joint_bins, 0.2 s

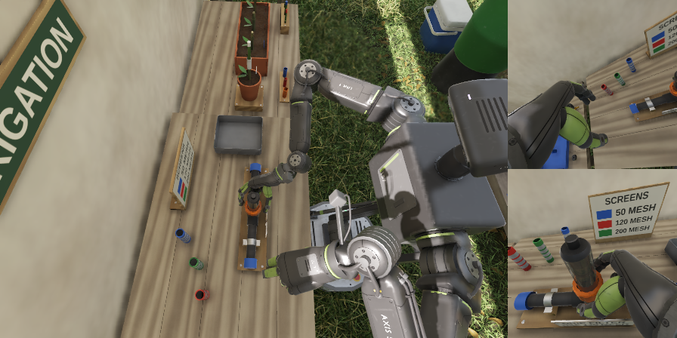R joints 89 35 -110 120 -160 59 -31, 495 -8 106, 23 66 -71, 94 -34 -1, 70, tips 15 4 124, 24 89 125, 7 89 125, -10 40 66, -22 39 60. L joints 116 54 -73 118 85 -105 71, 417 217 364, 0 0 -100, -99 -17 0, 68, tips 15 -6 125, 24 -88 126, 7 -88 125, -10 -40 66, -22 -39 59. Torso joints 402. Base. Camera 504 276 983, -1 -44 -90, -100 1 1

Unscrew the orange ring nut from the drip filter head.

127 87 127 123 145 214 186 185 128 128 128 128 128 128 128 128 128 128 128 128 128 128 128 126 129 127 130 127 129 129 181 128 128 128 128 128 128 128 128 128 128 128 128 128 128 128 132 128 128 128
